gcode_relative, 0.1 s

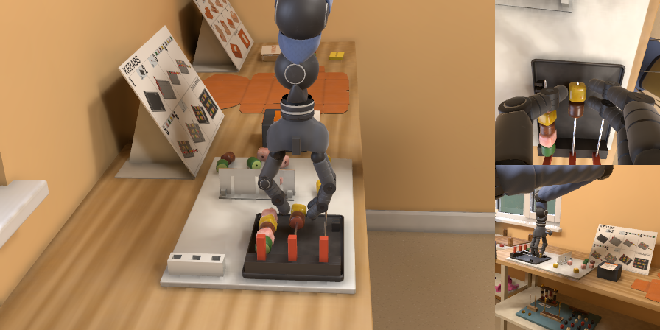R 569 125 66, 0 1 -100, -95 -31 0, 31, tips 0 -27 176, 15 26 178, -15 27 178. Base. Camera 147 1182 651, 41 -82 -40, -90 -43 -4

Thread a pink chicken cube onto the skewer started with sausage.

G91 G1 X0.9 Y-0.9 Z11.5 A0.0 B0.0 C0.5 S33.3
M100 (thumb) 0.0 -1.5 0.0
M100 (index) 0.0 1.6 0.1
M100 (middle) 0.0 1.4 0.1
